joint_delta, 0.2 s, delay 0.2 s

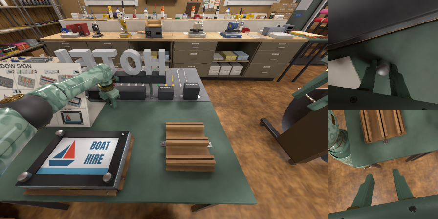R joints 124 81 -83 104 -101 130 -102, 399 -365 275, 1 44 -90, 100 0 1, 35. L joints 92 26 -85 46 107 -101 21, 673 310 16, 7 12 -99, -50 -85 -14, 24. Torso joints 262. Base. Head 0 44. Camera 180 0 451, 72 0 -69, 0 -100 0

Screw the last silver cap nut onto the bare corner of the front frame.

L574529483565585408581490 B500500500
